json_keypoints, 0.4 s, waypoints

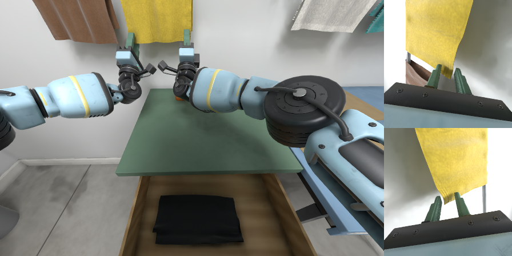R 813 18 1052, 84 0 55, -55 -2 84, 32. L 815 218 1043, 84 -1 55, 55 -1 -84, 32. Base. Head 0 45. Camera 242 0 1154, 71 0 -71, 0 -100 0
{"right": {"points": [712.9, 17.5, 986.3, 827.6, 18.6, 1030.2, 799.1, 17.4, 1073.8]}, "left": {"points": [714.8, 218.9, 977.1, 829.5, 218.0, 1021.1, 800.9, 218.6, 1064.7]}, "base": [0.0, 0.0, 0.000], "head": [-0.002, 0.785]}

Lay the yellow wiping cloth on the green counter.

{"right": {"points": [714.2, 17.2, 993.5, 828.9, 18.4, 1037.3, 800.4, 17.1, 1081.0]}, "left": {"points": [715.4, 218.8, 984.1, 830.1, 217.9, 1028.1, 801.5, 218.5, 1071.7]}, "base": [-0.2, -0.1, 0.000], "head": [-0.003, 0.783]}
